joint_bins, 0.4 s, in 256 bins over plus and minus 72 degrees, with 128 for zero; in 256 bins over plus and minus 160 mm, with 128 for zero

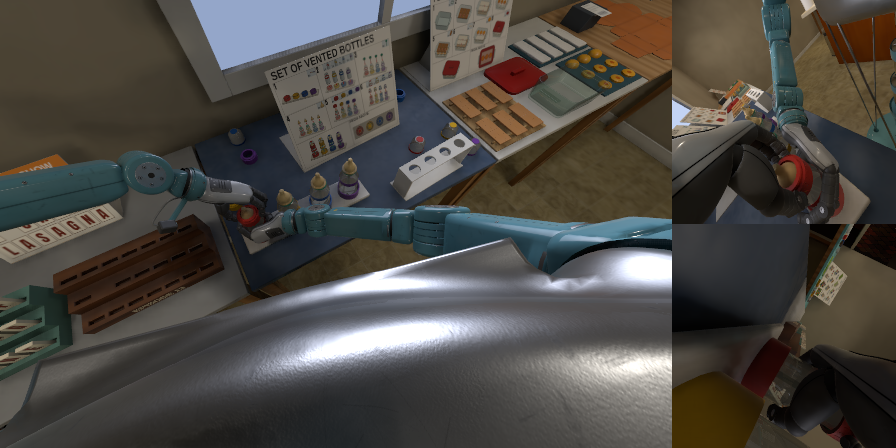R joints 36 5 -78 60 -17 16 -31, 438 155 61, 79 55 -27, -57 82 0, 14, tips 15 29 123, 21 63 123, 4 52 123. L joints 81 46 -109 101 102 -34 -44, 406 133 134, 0 0 -100, -9 100 0, 47, tips 15 -14 124, 22 -76 126, 4 -75 125. Torso joints 412. Base. Camera 96 -15 645, 41 -10 -91, -25 -97 0

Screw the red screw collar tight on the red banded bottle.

128 128 128 128 128 128 128 0 128 128 128 128 128 128 128 128 128 120 109 145 96 150 74 53 86 128 128 128 128 128 128 128 128 128 128 128 128 128
